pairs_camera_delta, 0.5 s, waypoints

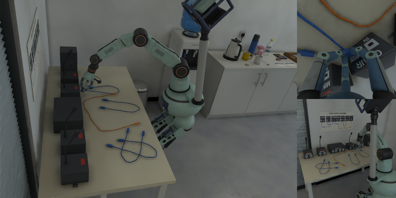R -474 -72 1875, -43 83 36, -70 -6 -71, 10, tips 0 -11 145, 16 9 146, -9 0 144. Base. Camera 1821, 14 -83 -54

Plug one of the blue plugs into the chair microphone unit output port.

position x=-2 y=-1 z=-1 rotation rx=-2.4 ry=-4.3 rz=+6.9 grip=-10 thumb thumb_x=+0 thumb_y=+12 thumb_z=-6 index index_x=-19 index_y=-11 index_z=-11 middle middle_x=+16 middle_y=-3 middle_z=-9 | base forward=+0 left=+0 turn_left=+0.0
